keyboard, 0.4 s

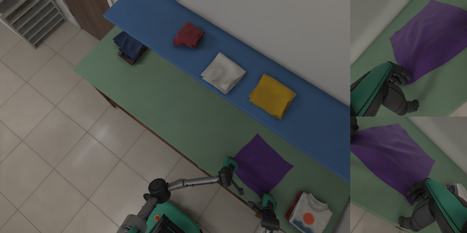R 456 1200 -143, -8 99 -10, 62 12 77, 50, tips 15 14 124, 21 80 125, 4 77 125, -12 81 121, -28 82 109. L 298 1199 23, -9 99 -8, -72 -12 -69, 50, tips 15 -14 124, 21 -78 126, 4 -80 126, -13 -81 122, -27 -82 109. Base. Camera 1219, 0 96 27, 100 0 0

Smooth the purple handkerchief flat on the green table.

R> a5 s6 q1 index -1 1 0 middle 0 3 0 L> a13 s15 q2 index 1 -4 0
